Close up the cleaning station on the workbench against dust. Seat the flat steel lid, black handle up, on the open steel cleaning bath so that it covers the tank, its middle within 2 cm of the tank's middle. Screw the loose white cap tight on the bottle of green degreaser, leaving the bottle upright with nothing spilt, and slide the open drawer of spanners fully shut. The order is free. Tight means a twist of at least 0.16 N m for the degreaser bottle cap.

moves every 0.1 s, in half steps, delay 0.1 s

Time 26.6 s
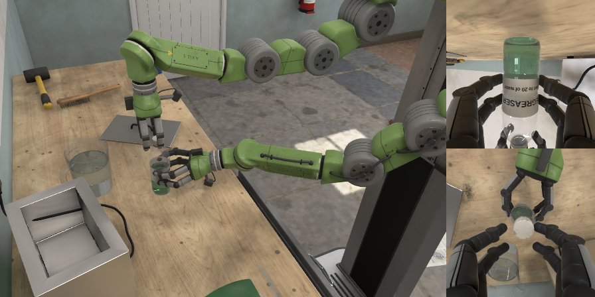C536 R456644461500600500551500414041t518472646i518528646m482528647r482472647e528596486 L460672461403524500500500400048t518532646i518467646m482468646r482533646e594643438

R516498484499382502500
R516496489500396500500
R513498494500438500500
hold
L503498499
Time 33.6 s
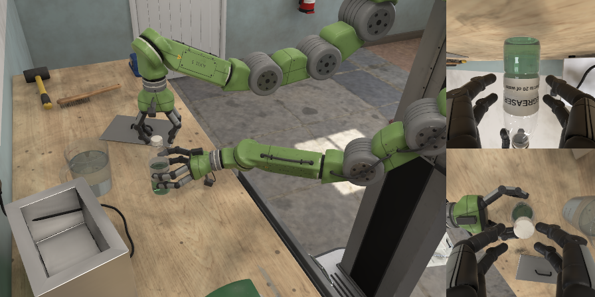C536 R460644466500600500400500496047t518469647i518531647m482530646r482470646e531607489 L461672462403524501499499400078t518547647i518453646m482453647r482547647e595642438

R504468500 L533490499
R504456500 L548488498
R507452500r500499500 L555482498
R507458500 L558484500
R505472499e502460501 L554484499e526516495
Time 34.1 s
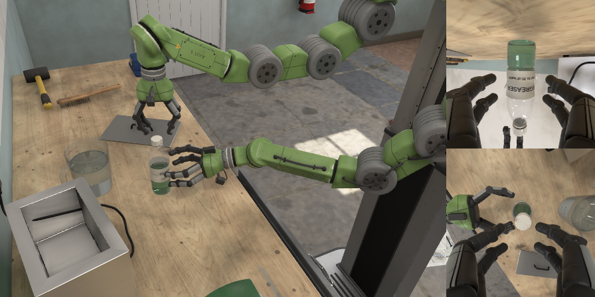C536 R461635466499600500400499496047t518469647i518531647m482530646r482469646e530600489 L472669462403524501499500400078t518547647i518453646m482453647r482547647e606649435

R504486500 L540490498e533516492
L524492498
L513498498
hold
hold
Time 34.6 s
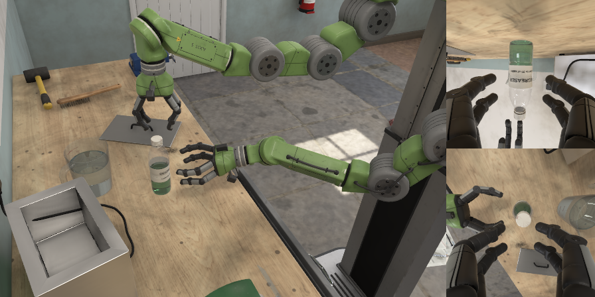C536 R461634466500600500400500496047t518469647i518531647m482530646r482469646e530597489 L477668462403524501499500400078t518547647i518453646m482453647r482547647e611651434

hold
L504498500
hold
R505496499
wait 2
R503498502t500501500i500499500 Li500501501
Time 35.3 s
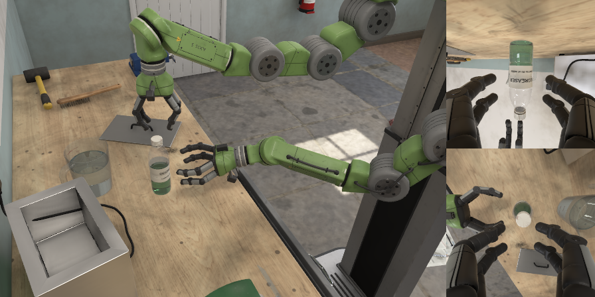C536 R461633466500600500400500496047t518469647i518531647m482530646r482469646e531596489 L478668462403524501499500400078t518547647i518453646m482453647r482547647e611651434

R503498511501494503500t500505500i500495500m500495500r500504500 L512500503501498498500t500494500i500507501m500505500r500494500
R497500524501486505500e503502511 L525504508502496497500t500489500i500512501m500511500r500489500
R490502545502476508500t500505500i500495500r500504500 L548510517503490495500t500489500i500512500m500511500r500489500
R482502566503466511500t500505500i500495500m500496500r500504500 L567516523504484493500t500489500i500512500m500512500r500488500
R475506585505456515500i500495500m500496500r500504500 L586524532505480491500t500488500i500513500m500512500r500488500
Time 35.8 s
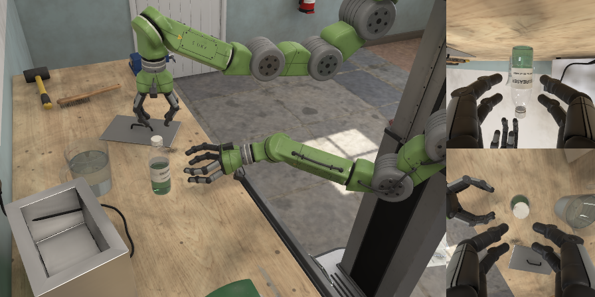C536 R458634475494600501402495480034t518475647i518526647m482525646r482473646e532598493 L486670464404528495505502400053t518535647i518466647m482464647r482535647e616652435

R470506598508448518500r500504500 L594524534505478491500t500488500i500513500m500513500r500487500
R468508602510446518500t500502499i500497499e507520548 L600526536504476493500t500494499i500506499m500511499r500493499e523508504
R468506602513446517500t500506498i500492497m500492498r500507498e507516548 L600528536504474493500t500494499i500505499m500506499r500494499e530512513
R468506602515446518500t500501500i500499500m500499500r500501500e505516547 L601530534504472493500i500505499m500503499r500496499
R468508602515446518500t500503500i500495499m500495499r500504499e507522548 L600530531503472495500t500492498i500512497m500509497r500489497
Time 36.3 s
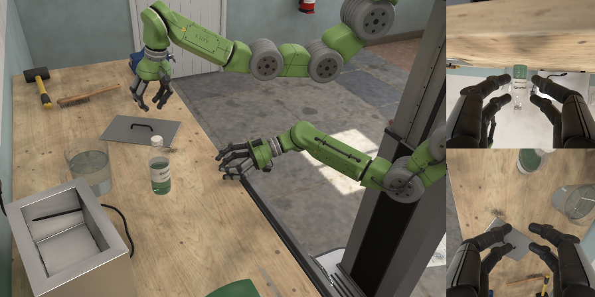C536 R449636501479598503423485437021t518481645i518518645m482519645r482480645e534604506 L511678473409535477526505404028t518522646i518478646m482477646r482523646e626655436

R466506601518448517500t500497501i500504501m500503501r500498501e500524547 L600532527500472496500t500499500i500501500m500501500r500499500e510500511
R467508599520448517500i500503501m500503501 L599538517500472496500t500494499i500508498m500509498r500492498
R466506601522448518500r500498501 L599542505499472495500t500502502i500495502m500497502r500503502
R469508600522450518500 L599544498496472495500t500502501i500496501
R472506590521456515500 L589544495495474497500
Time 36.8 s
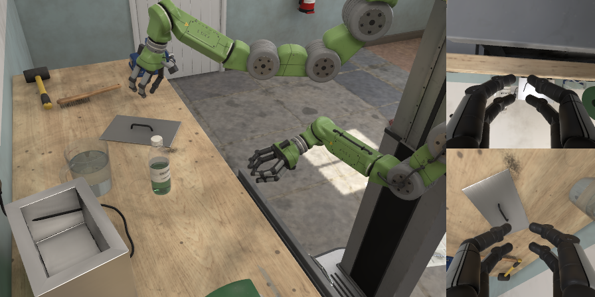C536 R439638527463593506462491408027t518478646i518522646m482522647r482478646e534609518 L536687475418537457548503412021t518519647i518482646m482481646r482519646e631656439

R476506576520462514500 L577538495497478498500
R484502555514472511500 L554526495497482498500r500501500
R491502534510482506500 L537516496497488498500
R496498514505492503500 L518508497
R501498503
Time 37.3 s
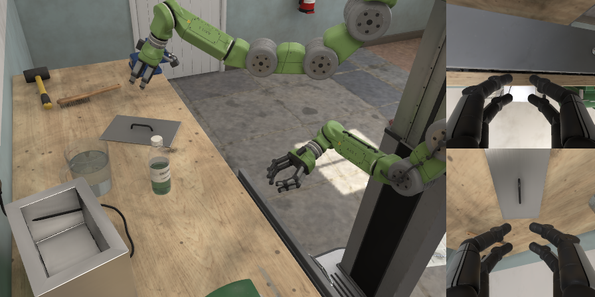C536 R435640540455589507484500401027t518478646i518522646m482522647r482478646e534610524 L548693474424537446558500419025t518521647i518479646m482479647r482521647e632656441

hold
L503498499
hold
hold
R503498499 L502500501
R501498498 L500502500
